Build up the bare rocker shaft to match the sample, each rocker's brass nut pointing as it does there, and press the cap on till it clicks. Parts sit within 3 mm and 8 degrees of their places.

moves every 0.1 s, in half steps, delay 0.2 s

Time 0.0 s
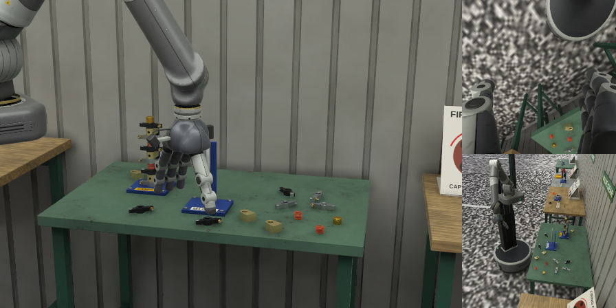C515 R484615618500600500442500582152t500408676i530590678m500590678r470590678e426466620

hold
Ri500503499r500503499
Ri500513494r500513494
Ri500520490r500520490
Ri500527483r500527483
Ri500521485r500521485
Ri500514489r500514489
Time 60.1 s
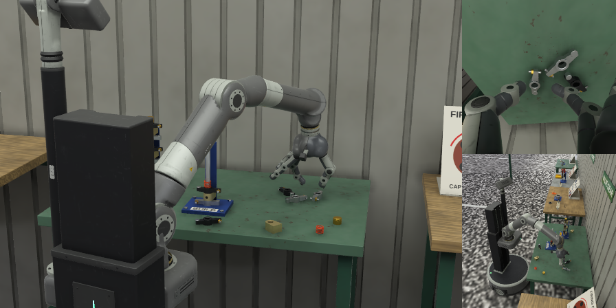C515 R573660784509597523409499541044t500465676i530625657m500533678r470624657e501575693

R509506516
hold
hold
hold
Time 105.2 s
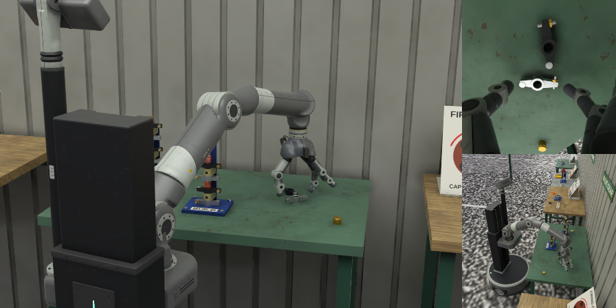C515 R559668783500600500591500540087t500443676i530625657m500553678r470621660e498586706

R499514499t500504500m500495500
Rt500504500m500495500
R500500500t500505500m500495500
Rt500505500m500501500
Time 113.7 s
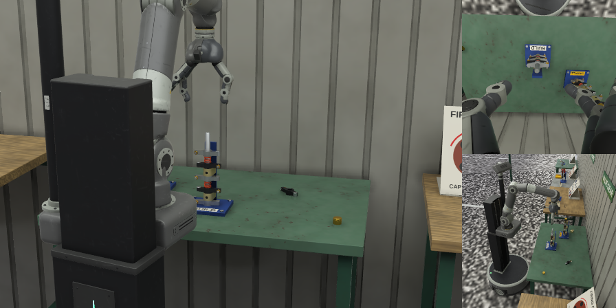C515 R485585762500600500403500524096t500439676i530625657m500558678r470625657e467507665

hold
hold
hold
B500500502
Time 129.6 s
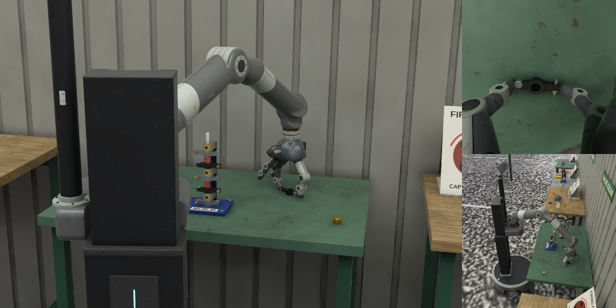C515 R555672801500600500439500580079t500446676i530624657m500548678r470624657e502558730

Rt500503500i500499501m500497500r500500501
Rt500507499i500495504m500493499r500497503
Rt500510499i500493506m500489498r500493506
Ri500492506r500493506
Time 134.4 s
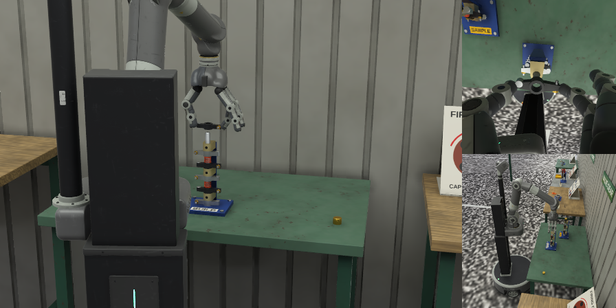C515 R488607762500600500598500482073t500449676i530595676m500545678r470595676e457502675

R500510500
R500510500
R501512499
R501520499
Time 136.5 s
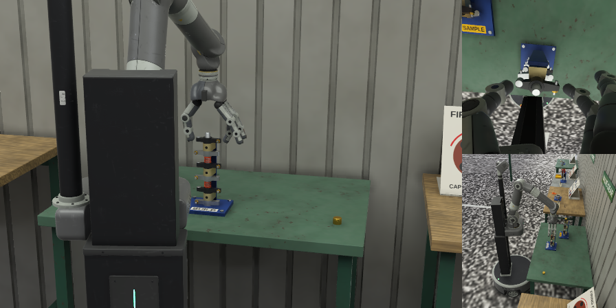C515 R488617762501600501598500483093t500440676i530606670m500556679r470606671e457503679

R519462461497476503500t500505500m500488500
R543472458496458501500t500509500m500488500r500501499
R565492465497446500500t500512500m500488500
R579514471499442499500t500511500m500494500
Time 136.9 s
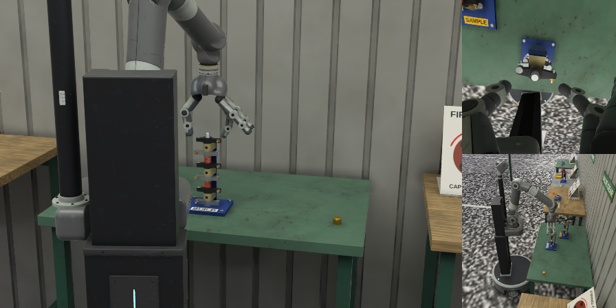C515 R491610755500600500600500495079t500440676i530624657m500542679r470625657e457502671

R586532479499442499500t500511500m500496500
R589540484500442500500t500512500
R586544487500440500500t500512500
R583548487500438500500t500508500
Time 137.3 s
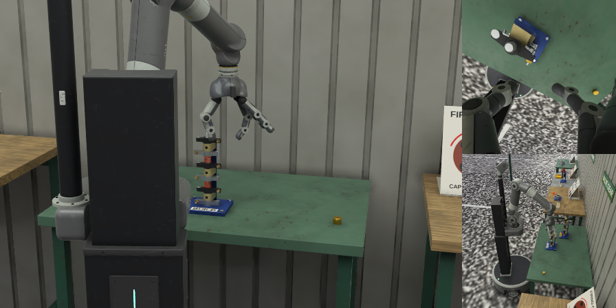C515 R506613750500600499594500533059t500451676i530624657m500533679r470625657e459502673

R578550488501438499500t500502499i500498501m500495498r500498502
R578548488501438499500t500503500i500501500m500500499r500501500
R576546488501436499500m500498499r500500501
R574548489501434499500t500505499i500498502m500495499r500498502
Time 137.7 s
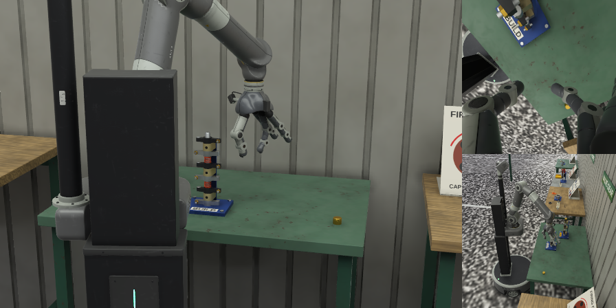C515 R524624747500600499569501572047t500461676i530624658m500531678r470624657e466505684

R576548488501432499500t500507499i500493506m500490498r500494506
R574546487501430499500t500501500i500501500m500501501r500501499
R576546485501428499500t500500501m500506502
R574546487501426499500
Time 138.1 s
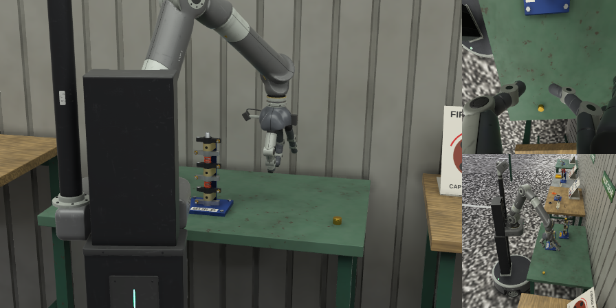C515 R543636744500600500518500598035t500466675i530620660m500524676r470621660e481512693

R573546485500426497500
R570544485500426497500m500502500
R570542485501426499500
R569542483501428499500
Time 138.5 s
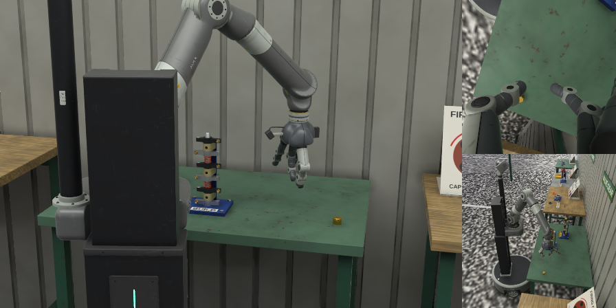C515 R559646740500600499462500593043t500465676i530624657m500531678r470624657e495519696

R567542482501428499500
R564540485501428499500
R562538485501432499500
R554532486501440499500
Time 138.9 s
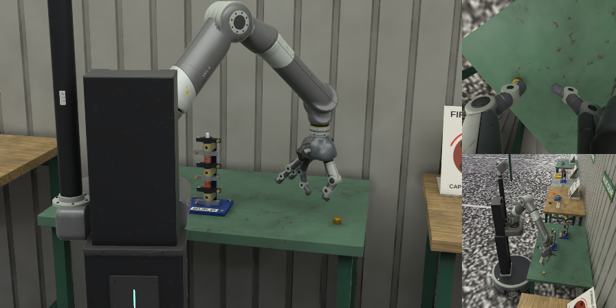C515 R572654737500600500423500563044t500465676i530624657m500532678r470624657e506526695

R539524489500456500500
R526518493499472499500
R514510498499486499500
R504502499
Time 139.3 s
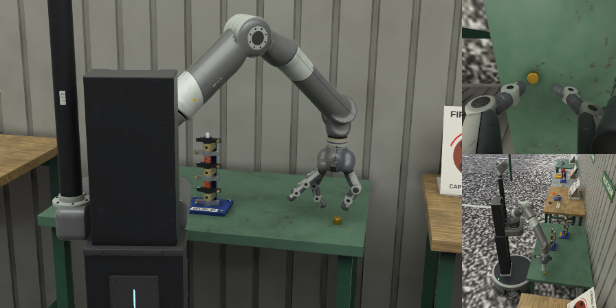C515 R585662734499600500402499521044t500465676i530624657m500532678r470624657e518535691

R500500500501500499500
R500500500
hold
hold
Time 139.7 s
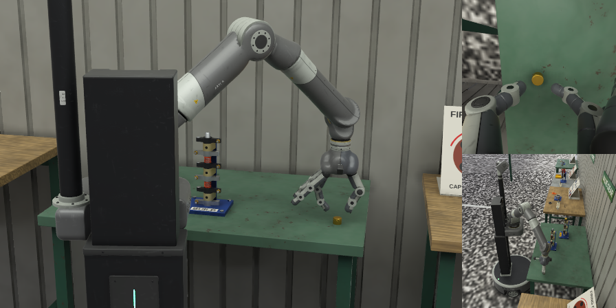C515 R586663734500600500401500517044t500465676i530624657m500532678r470624657e519535691

hold
hold
R499500501
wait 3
R500514500t500506500m500494500
R500530500
R500536500t500506500m500494500
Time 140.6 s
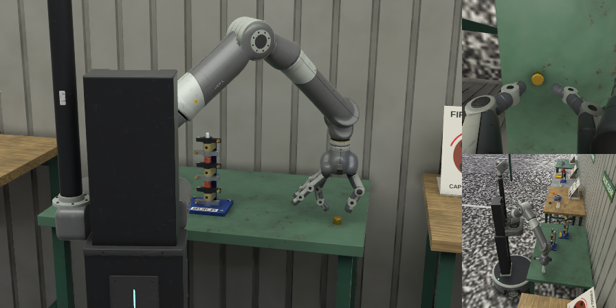C515 R586663734500600500401500517044t500465676i530624657m500532678r470624657e519535691

R500530500t500506500m500494500
R500522500t500506500m500494500
R500514500t500506500m500494500
R500506500t500500499m500494500
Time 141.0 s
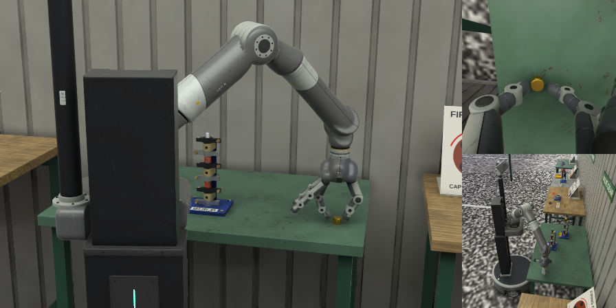C515 R586669734500600500401500517030t500472676i530624657m500525678r470624657e521538692

Rt500503499m500496499
Rt500507498i500496503m500490496r500496504
Rt500512496i500493506m500485493r500493506
Rt500513496i500493506m500483493r500493506
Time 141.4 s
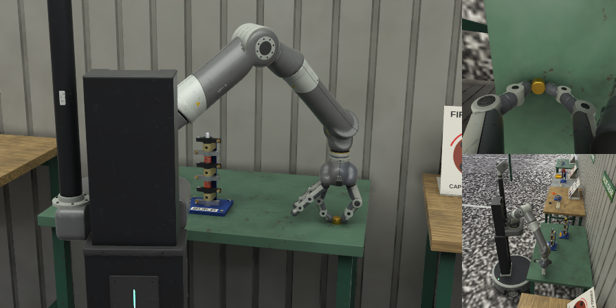C515 R586671734500600500401500517023t500475676i530624657m500520679r470624657e522539693

Ri500492506r500492506
Ri500492506r500492506
Ri500492506r500492506
R499496501i500492505r500492505
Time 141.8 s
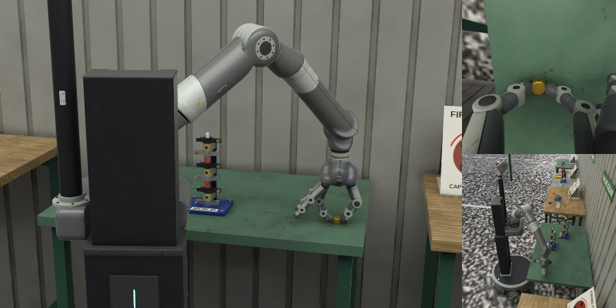C515 R586671734500600500401500517020t500476676i530614666m500520678r470614666e522539693

R494478503i500492505r500492505
R485458508i500493504r500494504
R467434514i500493504r500493504
R451420520499502501500r500496502
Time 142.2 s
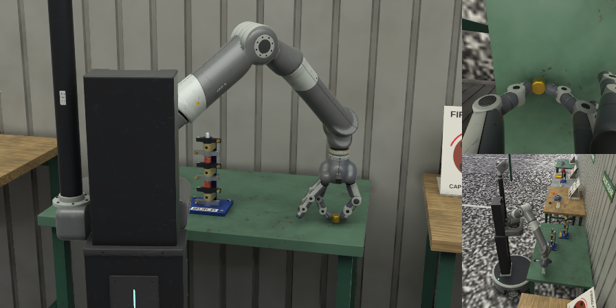C515 R585668734500600500401500517020t500476676i530605671m500520678r470606671e521538692

R438414524499504501500
R429416526i500497501r500498501
R425420528499502501500
R422422530499502501500
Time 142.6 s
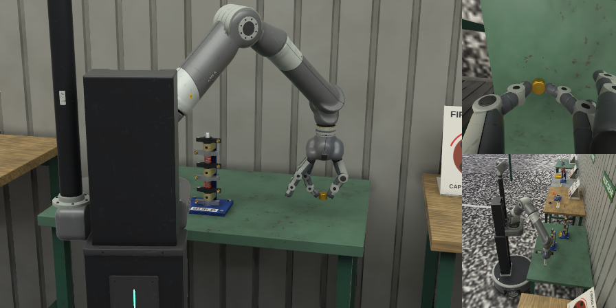C515 R574651739500600500402500518020t500476676i530600675m500520678r470601674e510527691

R422424530i500497501r500498501
R419426530499502501500
R416428530
R415430531
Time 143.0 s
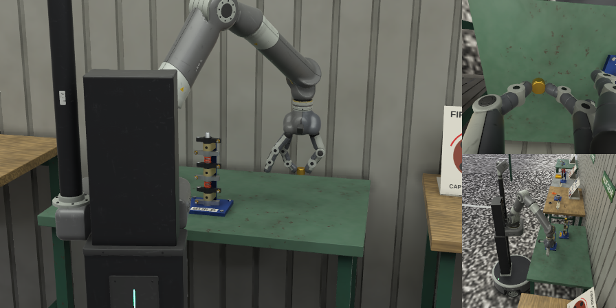C515 R556634746501600500402501519020t500476676i530596676m500520678r470599675e495516688

R414432530500502503500
R412434528
R409438528
R405442529
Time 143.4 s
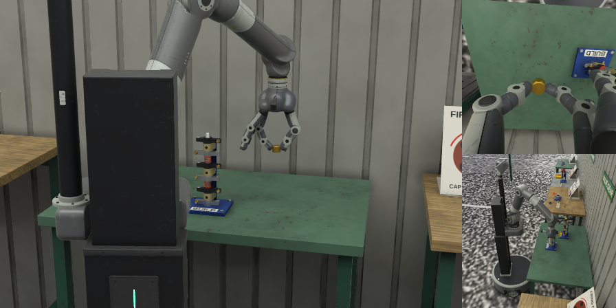C515 R538619752500600500402500521020t500476676i530595676m500520678r470598675e482509684

R404448528
R401456525
R394466523
R393476522
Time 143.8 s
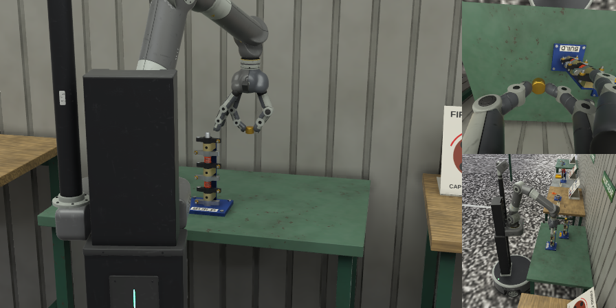C515 R517606759500600500402500521020t500476676i530595676m500520678r470598675e471505679

R402492517500500500500
R415508510
R436516504
R457516504
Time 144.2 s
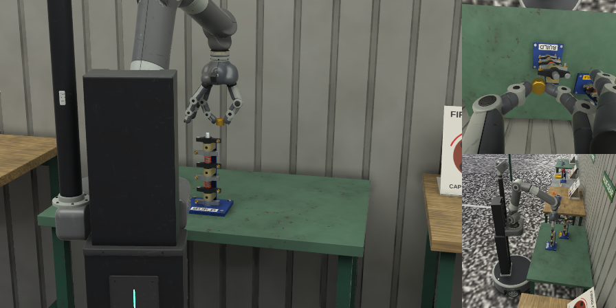C515 R494603763501600500402501521020t500476676i530595676m500520678r470598675e463503675

R480510502
hold
hold
hold
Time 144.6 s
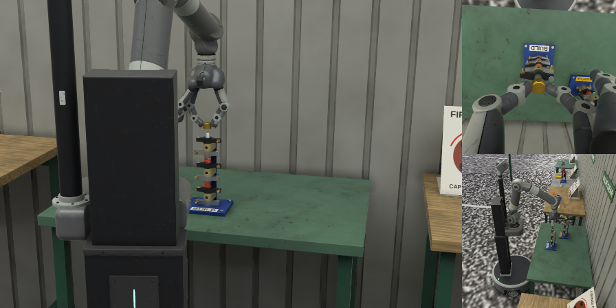C515 R486606763500600500402500521020t500476676i530595676m500520678r470598675e461502674

hold
R500506500t500514495m500480492
R503514500499500501500t500517494m500476490
R503514500m500475489
R501510501
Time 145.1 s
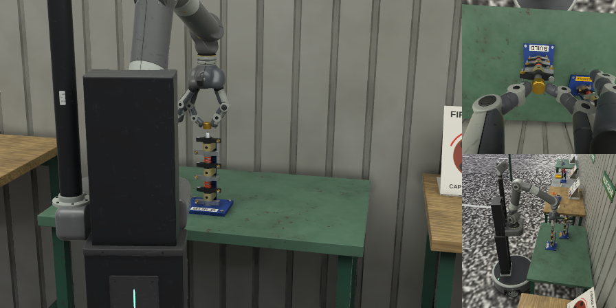C515 R486606763500600500402500521020t500476676i530595676m500520678r470598675e461502674

R499508499r500499500
R499510499t500512496i500499501m500482493
R500510500t500507497i500498501m500489496r500498500
R500512500t500507498i500499500r500497501
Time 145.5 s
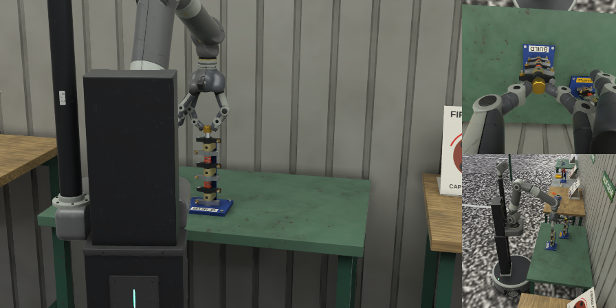C515 R487609763499600499402499521019t500477676i530595676m500520678r470597676e462503676

R500514500m500488496
R500514500
R500512500
R499512499t500509497i500501500m500487495
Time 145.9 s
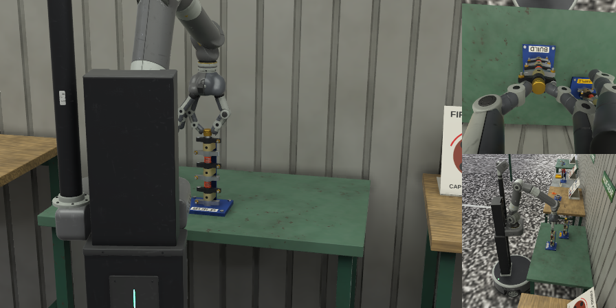C515 R487611763499600499402500521021t500476676i530593677m500520678r470595676e462503677

R500516500t500511496m500484494
R500514500t500513496m500482494
Rt500514495m500480493
Rt500516494m500477491
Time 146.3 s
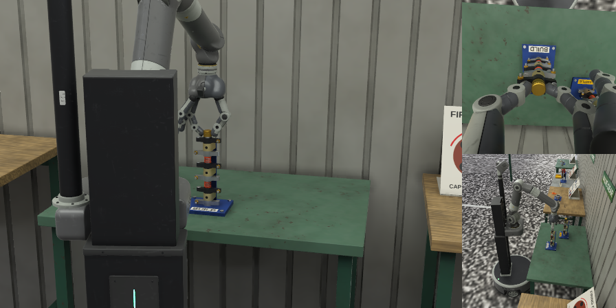C515 R487613763500600500402500521020t500477676i530595676m500520677r470594676e463503677

Rt500517494m500475490
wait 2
R500500500
R500492500
R500492500
hold
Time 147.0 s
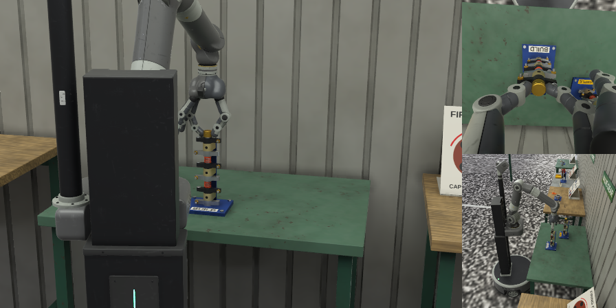C515 R487613763499600499402499521019t500477676i530595676m500520677r470594676e463503677

hold
Rt500509497m500487495
R500496500t500500499m500499500
Rt500499500m500501500
Rt500497500m500502500
Rt500497500m500503500
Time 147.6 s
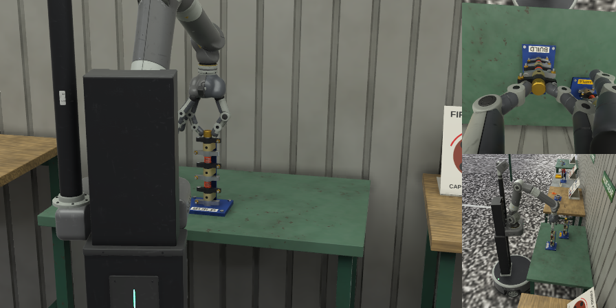C515 R487613763499600499402499521022t500475676i530595676m500521678r470594676e463503677

Rt500492500i500509496m500508500r500509496
Rt500485500i500518490m500516500r500519490
Rt500486500i500519489m500516500r500520489
R499502499i500516489r500516489
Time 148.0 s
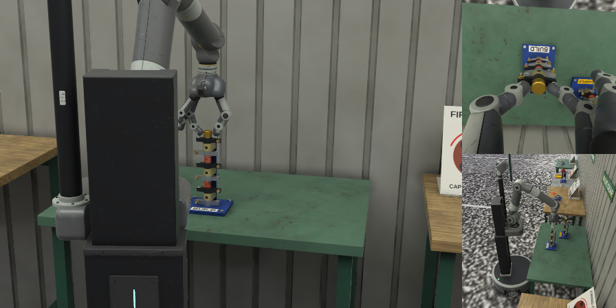C515 R487612763499600499402500521033t500470676i530600674m500527678r470599674e463503677

Ri500513490r500511492
Rr500509492
Ri500506495
R501500499t500499500r500504497
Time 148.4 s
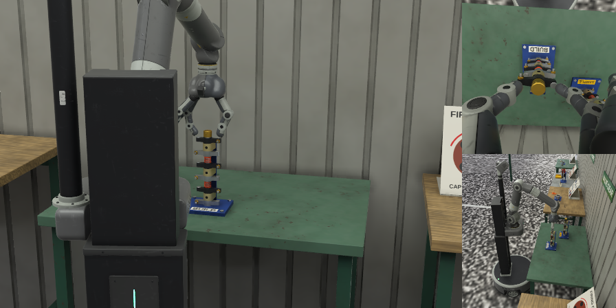C515 R487612763499600499402500521059t500458676i530620661m500540678r470619662e463503677

hold
R500490500i500501499r500501499
R500470500
R499448493
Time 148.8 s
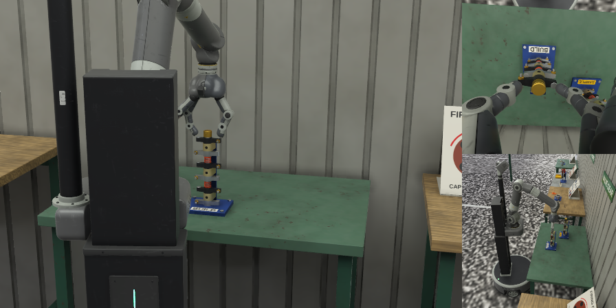C515 R487612763499600499402500521060t500458676i530624657m500541678r470624657e462503676

R497430481
R492426461
R486438437
R484458423
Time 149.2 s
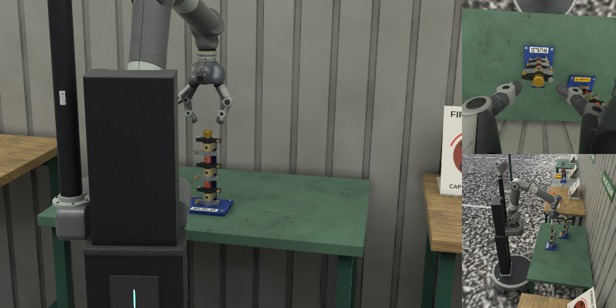C515 R486600760500600500402500521060t500458676i530625657m500541678r470624657e460502672

R485476421
R489490434
R490496450
R493500469
